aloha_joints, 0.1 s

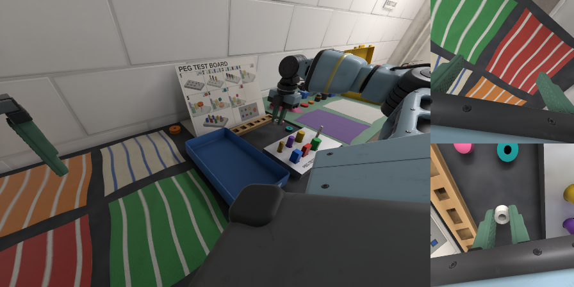R joints 86 110 -52 90 102 -91 -85, 311 -685 66, 1 0 -100, -94 35 -1, 21. L joints 155 11 -83 88 120 -103 82, 432 -2 239, 0 0 -100, 0 100 0, 110. Torso joints 296. Base. Head -54 37. Camera 198 -71 371, 46 -65 -60, -81 -58 0
[2.698, 0.196, -1.441, 1.533, 2.098, -1.801, 1.435, 1.00, 1.493, 1.919, -0.911, 1.568, 1.788, -1.580, -1.488, 0.19, 0.296, 0.000, 0.000, 0.000, -0.951, 0.649]

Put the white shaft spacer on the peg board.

[2.698, 0.196, -1.441, 1.533, 2.098, -1.801, 1.436, 1.00, 1.511, 1.915, -0.829, 1.543, 1.780, -1.683, -1.492, 0.00, 0.296, 0.000, 0.000, 0.000, -0.949, 0.650]
